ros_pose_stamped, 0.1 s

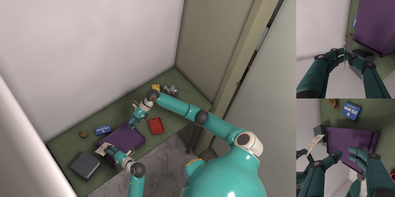R 582 -19 136, 12 64 -76, 6 -77 -63, 14, tips 0 -17 146, 12 15 146, -12 15 147. L 548 169 176, 88 2 -47, -47 0 -88, 0, tips 0 4 144, 12 -8 146, -12 -7 146. Base. Camera 13 509 1660, 34 -41 -85, -73 -68 3
right_pose: {position: {x: 0.5818, y: -0.0190, z: 0.1360}, orientation: {x: -0.939, y: -0.010, z: -0.066, w: 0.338}}
right_gripper: {position: 0.0143}
right_thumb: {thumb_x: 0.0000, thumb_y: -0.0166, thumb_z: 0.1458}
right_index: {index_x: 0.0115, index_y: 0.0146, index_z: 0.1465}
right_middle: {middle_x: -0.0115, middle_y: 0.0149, middle_z: 0.1465}
left_pose: {position: {x: 0.5477, y: 0.1689, z: 0.1759}, orientation: {x: -0.611, y: 0.602, z: -0.360, w: 0.368}}
left_gripper: {position: 0.0000}
left_thumb: {thumb_x: 0.0000, thumb_y: 0.0039, thumb_z: 0.1440}
left_index: {index_x: 0.0115, index_y: -0.0075, index_z: 0.1459}
left_middle: {middle_x: -0.0115, middle_y: -0.0069, middle_z: 0.1464}
base: {forward: 0.0000, left: 0.0000, turn_left: 0.000}

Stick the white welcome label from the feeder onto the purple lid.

right_pose: {position: {x: 0.5818, y: -0.0190, z: 0.1362}, orientation: {x: -0.939, y: -0.011, z: -0.066, w: 0.338}}
right_gripper: {position: 0.0142}
right_thumb: {thumb_x: 0.0000, thumb_y: -0.0164, thumb_z: 0.1462}
right_index: {index_x: 0.0115, index_y: 0.0143, index_z: 0.1467}
right_middle: {middle_x: -0.0115, middle_y: 0.0147, middle_z: 0.1469}
left_pose: {position: {x: 0.5507, y: 0.1276, z: 0.1747}, orientation: {x: -0.596, y: 0.618, z: -0.369, w: 0.357}}
left_thumb: {thumb_x: 0.0000, thumb_y: -0.0178, thumb_z: 0.1306}
left_index: {index_x: 0.0115, index_y: 0.0118, index_z: 0.1357}
left_middle: {middle_x: -0.0115, middle_y: 0.0160, middle_z: 0.1344}
base: {forward: 0.0002, left: 0.0002, turn_left: 0.000}
